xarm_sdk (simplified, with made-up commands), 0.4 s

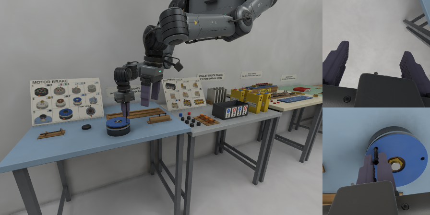R 508 -255 956, -1 0 -100, 95 -30 0, 9. L 587 6 1095, 3 -12 -99, -94 -34 1, 82. Base. Camera 984 382 1238, -74 -60 -31, -63 78 0
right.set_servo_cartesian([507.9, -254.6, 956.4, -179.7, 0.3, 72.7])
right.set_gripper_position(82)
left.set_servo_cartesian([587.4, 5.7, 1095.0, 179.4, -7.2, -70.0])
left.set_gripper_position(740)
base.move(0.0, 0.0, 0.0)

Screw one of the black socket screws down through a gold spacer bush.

right.set_servo_cartesian([509.2, -255.5, 948.6, -179.8, 0.2, 72.7])
right.set_gripper_position(48)
left.set_servo_cartesian([587.5, 5.7, 1095.1, 179.4, -7.2, -70.1])
base.move(-0.1, -0.2, 0.0)
